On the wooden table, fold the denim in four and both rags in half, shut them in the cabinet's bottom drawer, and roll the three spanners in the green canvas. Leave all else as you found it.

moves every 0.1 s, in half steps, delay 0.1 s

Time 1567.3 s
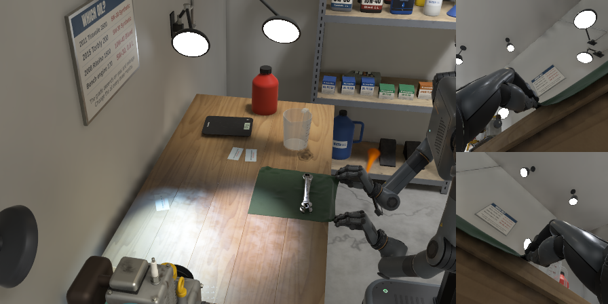C532 R610778650403507521493400501000t515540624i524549625m506549625r487548621e714749685 L597778588402507521506600499000t515457624i524449625m506450626r487452621e653744510

R492478502496500484500 L492476500496500484500
R492472502496498482500e530484514 L492472500496500482500
R492472504496498482500 L492472500496500482500
R490472506496500478500 L488472500494500478500
R486474504494500474500 L486474502494500474500
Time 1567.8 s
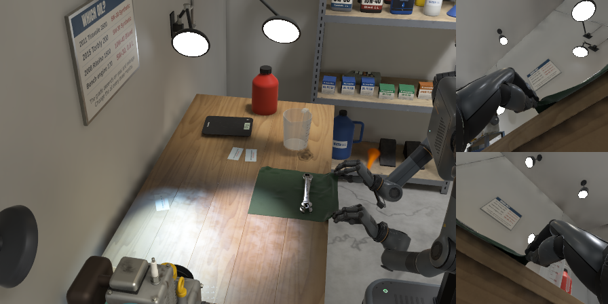C532 R608773651404520520481402504000t515540624i524550625m506549625r487548621e719746688 L595773588404520521519598496000t515456624i524449625m506450626r487452621e653739504

R486472504494500474500 L486474502494500474500e494472474
R486472506494500474500 L484472502494500474500
R486478504494500476500 L484476502496500476500
R484482504496500478500 L484480502496500478500
R484482502496500478500 L482482502496500478500
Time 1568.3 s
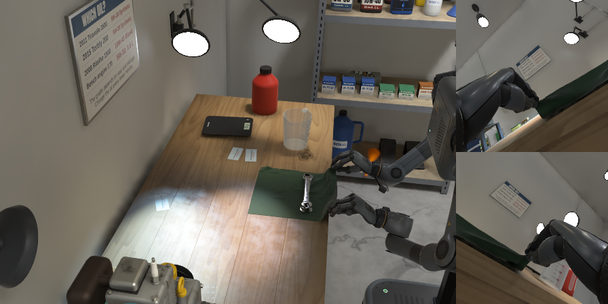C532 R604767652412544519457410509000t515541624i524549625m506549625r487548621e726742689 L591767589412544519543590490000t515456624i524449625m506450626r487452621e652732496

R482482504494500478500 L482482504496500478500
R484484504494500476500e520510460 L484482504494500478500
R484484504496500476500 L482482504494500478500
R484484504496500478500 L482482502496498478500
R482484504494500478500 L482482502496498478500
